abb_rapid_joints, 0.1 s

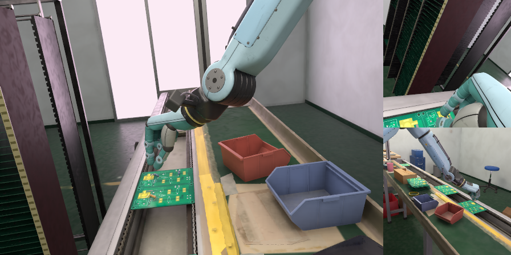R joints -70 51 -22 99 65 -21 -10, 738 473 59, 26 22 -94, 96 5 27, 0, tips 15 39 125, 16 56 126, 6 45 66, -10 41 59, -21 40 54. Torso joints 565. Camera 272 809 302, 68 -67 -30, -72 -69 -10
MoveAbsJ [-69.5,51.1,-22.3,99.3,65.3,-21.0,-9.8], vmax, fine, tool0;
g_MoveTo 0.0;
Set_thumb [15.1,38.8,124.7];
Set_index [15.9,56.4,126.0];
Set_middle [6.5,44.6,66.1];
Set_ring [-10.2,41.4,59.3];
Set_little [-21.2,40.3,53.6];
Set_torso [564.9];

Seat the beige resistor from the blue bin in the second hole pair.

MoveAbsJ [-70.3,52.2,-24.3,93.9,97.6,-15.7,-42.4], vmax, fine, tool0;
g_MoveTo 0.3;
Set_thumb [16.1,48.1,121.1];
Set_index [17.9,47.3,122.5];
Set_middle [6.5,44.6,64.6];
Set_ring [-10.2,42.4,57.3];
Set_little [-21.2,41.3,52.6];
